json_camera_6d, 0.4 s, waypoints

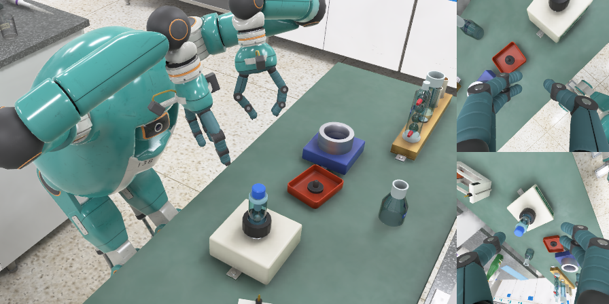R -25 -10 946, 31 82 48, -36 -37 86, 85, tips 0 -52 145, 12 51 147, -12 50 147. L 79 -93 1131, 18 93 31, -98 19 2, 32, tips 0 25 146, 12 -24 146, -12 -24 146. Camera 1675, 0 -78 -62
{"right": {"position": [-0.025, -0.010, 0.946], "rotation": [-0.881, 0.437, -0.182, -0.360, -0.369, 0.857], "gripper": 0.085, "thumb": [0.000, -0.052, 0.145], "index": [0.012, 0.051, 0.147], "middle": [-0.012, 0.050, 0.147]}, "left": {"position": [0.079, -0.093, 1.131], "rotation": [0.042, 0.306, -0.951, -0.982, 0.187, 0.017], "gripper": 0.032, "thumb": [0.000, 0.025, 0.146], "index": [0.012, -0.024, 0.146], "middle": [-0.012, -0.024, 0.146]}}

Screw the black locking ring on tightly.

{"done": true}
